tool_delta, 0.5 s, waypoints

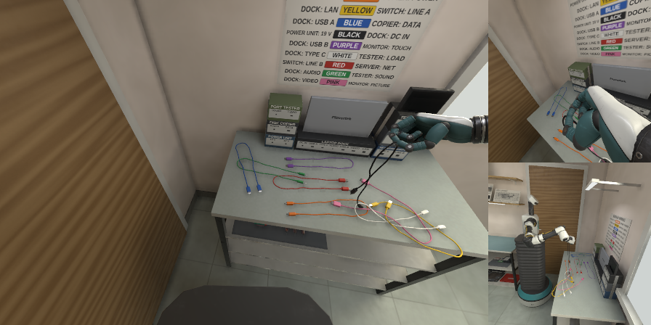R 379 327 367, -75 64 -14, -19 0 98, 0, tips 18 39 107, 19 50 108, 7 45 63, -10 43 56, -22 42 51. Base. Head 1 46. Camera 1499, 0 73 68, 100 0 0

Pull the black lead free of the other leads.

R506470414487512510500t503522484i505480484m500500500r500500500l500500500 B500500500 E500500
